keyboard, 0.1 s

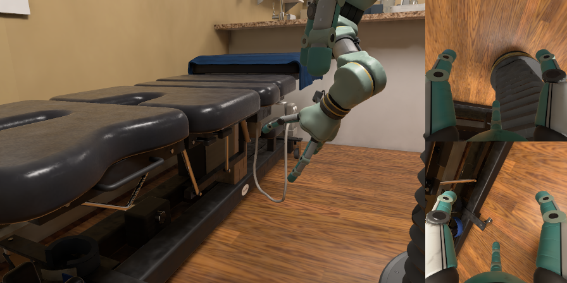R 187 248 770, -42 76 50, 69 62 -37, 142, tips 0 -82 147, 71 41 147, -71 41 147. L 140 11 333, 0 100 0, -31 0 95, 142, tips 0 82 147, 71 -41 147, -71 -41 147. Camera 737, -1 27 96, 100 3 0

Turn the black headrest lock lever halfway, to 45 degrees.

R> a9 f6 w5 i4 q4 j1
